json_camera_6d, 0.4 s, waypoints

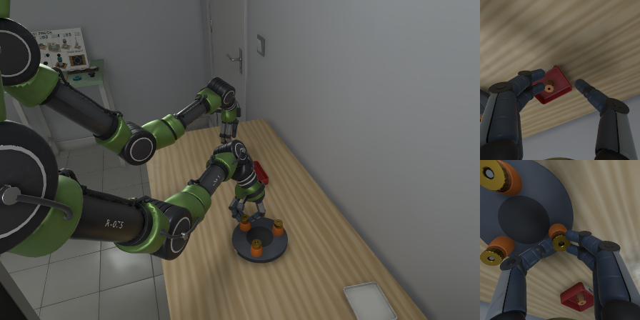R 18 181 1042, -10 79 61, -95 -26 17, 15, tips 0 -17 144, 12 16 145, -12 15 145. L -35 -83 1272, 2 81 58, 34 -55 76, 45, tips 0 32 145, 12 -31 146, -12 -31 147. Base. Camera 817, -2 -81 -58
{"right": {"position": [0.018, 0.181, 1.042], "rotation": [-0.295, 0.562, -0.773, -0.950, -0.259, 0.174], "gripper": 0.015, "thumb": [0.000, -0.017, 0.144], "index": [0.012, 0.016, 0.145], "middle": [-0.012, 0.015, 0.145]}, "left": {"position": [-0.035, -0.083, 1.272], "rotation": [-0.942, -0.179, 0.285, 0.336, -0.552, 0.763], "gripper": 0.045, "thumb": [0.000, 0.032, 0.145], "index": [0.012, -0.031, 0.146], "middle": [-0.012, -0.031, 0.147]}, "base": [0.000, 0.000, 0.000]}

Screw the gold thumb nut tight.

{"right": {"position": [0.016, 0.180, 1.041], "rotation": [-0.981, 0.126, -0.146, -0.193, -0.669, 0.717], "gripper": 0.001, "thumb": [0.000, 0.012, 0.128], "index": [0.012, -0.005, 0.136], "middle": [-0.012, -0.007, 0.135]}, "left": {"position": [-0.035, -0.083, 1.271], "rotation": [-0.936, -0.184, 0.299, 0.350, -0.549, 0.759], "gripper": 0.046, "thumb": [0.000, 0.031, 0.145], "index": [0.012, -0.030, 0.146], "middle": [-0.012, -0.031, 0.147]}, "base": [0.000, 0.000, 0.001]}
